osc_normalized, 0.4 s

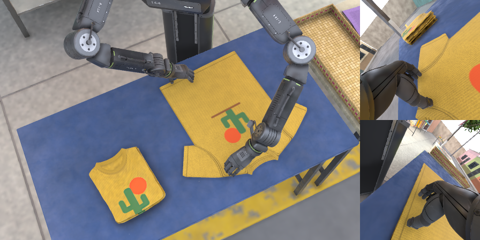R 225 34 811, -1 0 -100, -54 84 0, 59, tips 13 4 105, 18 75 105, 3 75 105, -10 76 102, -23 77 91. L 545 308 810, 0 0 -100, -65 76 0, 59, tips 13 -4 105, 18 -75 105, 3 -75 105, -10 -76 102, -23 -77 91. Base. Camera 1095 270 2268, -42 -12 -90, -20 98 -4

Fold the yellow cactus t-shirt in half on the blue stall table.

[-0.001, 0.004, -0.036, 0.000, 0.000, 0.000, -0.47, 0.000, 0.000, 0.000, 0.000, 0.000, 0.000, 0.000, 0.000, 0.000, 0.000, 0.000, 0.000, 0.000, 0.000, 0.000, -0.006, 0.000, -0.035, 0.000, 0.000, 0.000, -0.46, 0.000, 0.000, 0.000, 0.000, 0.000, 0.000, 0.000, 0.000, 0.000, 0.000, 0.000, 0.000, 0.000, 0.000, 0.000, 0.000, 0.000, 0.000]
